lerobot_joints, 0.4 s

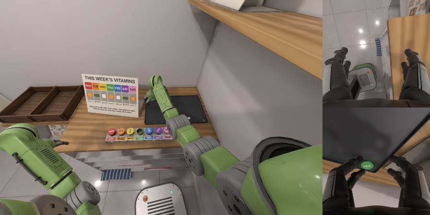R joints -11 44 11 50 152 102 49, 734 -53 63, 33 13 -93, -35 93 0, 59, tips 18 -37 147, 18 37 147, -18 36 147, -18 -37 147. L joints 40 -22 75 71 116 141 -116, 383 503 107, 8 27 -96, 96 -29 0, 126, tips 18 74 147, 18 -74 147, -18 -74 147, -18 74 147. Torso joints 713. Base. Camera 110 -13 697, 64 -12 -76, -19 -98 0
{"right_j1.pos": -11.1, "right_j2.pos": 43.9, "right_j3.pos": 11.5, "right_j4.pos": 50.2, "right_j5.pos": 151.6, "right_j6.pos": 102.3, "right_j7.pos": 48.8, "right_grip.pos": 46, "right_thumb_x.pos": 18.3, "right_thumb_y.pos": -37.1, "right_thumb_z.pos": 146.9, "right_index_x.pos": 18.4, "right_index_y.pos": 37.4, "right_index_z.pos": 146.8, "right_middle_x.pos": -18.4, "right_middle_y.pos": 36.3, "right_middle_z.pos": 147.0, "right_ring_x.pos": -18.4, "right_ring_y.pos": -37.0, "right_ring_z.pos": 146.7, "left_j1.pos": 40.3, "left_j2.pos": -21.7, "left_j3.pos": 74.7, "left_j4.pos": 70.7, "left_j5.pos": 115.8, "left_j6.pos": 141.4, "left_j7.pos": -116.2, "left_grip.pos": 100, "left_thumb_x.pos": 18.4, "left_thumb_y.pos": 74.0, "left_thumb_z.pos": 146.6, "left_index_x.pos": 18.4, "left_index_y.pos": -74.1, "left_index_z.pos": 146.5, "left_middle_x.pos": -18.4, "left_middle_y.pos": -74.1, "left_middle_z.pos": 146.5, "left_ring_x.pos": -18.4, "left_ring_y.pos": 74.1, "left_ring_z.pos": 146.5, "t1.pos": 713.5, "forward.pos": 0.0, "left.pos": 0.0, "turn_left.pos": 0.0}

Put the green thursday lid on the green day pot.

{"right_j1.pos": -11.0, "right_j2.pos": 45.2, "right_j3.pos": 10.4, "right_j4.pos": 48.7, "right_j5.pos": 152.3, "right_j6.pos": 100.9, "right_j7.pos": 49.3, "right_grip.pos": 46, "right_thumb_x.pos": 18.3, "right_thumb_y.pos": -37.5, "right_thumb_z.pos": 146.9, "right_index_x.pos": 18.4, "right_index_y.pos": 37.4, "right_index_z.pos": 146.8, "right_middle_x.pos": -18.4, "right_middle_y.pos": 36.6, "right_middle_z.pos": 147.0, "right_ring_x.pos": -18.4, "right_ring_y.pos": -36.4, "right_ring_z.pos": 147.0, "left_j1.pos": 39.8, "left_j2.pos": -20.9, "left_j3.pos": 74.2, "left_j4.pos": 70.0, "left_j5.pos": 115.6, "left_j6.pos": 141.3, "left_j7.pos": -115.6, "left_grip.pos": 100, "left_thumb_x.pos": 18.4, "left_thumb_y.pos": 74.0, "left_thumb_z.pos": 146.6, "left_index_x.pos": 18.4, "left_index_y.pos": -74.1, "left_index_z.pos": 146.5, "left_middle_x.pos": -18.4, "left_middle_y.pos": -74.1, "left_middle_z.pos": 146.5, "left_ring_x.pos": -18.4, "left_ring_y.pos": 74.1, "left_ring_z.pos": 146.5, "t1.pos": 713.5, "forward.pos": 11.6, "left.pos": -1.1, "turn_left.pos": 0.0}
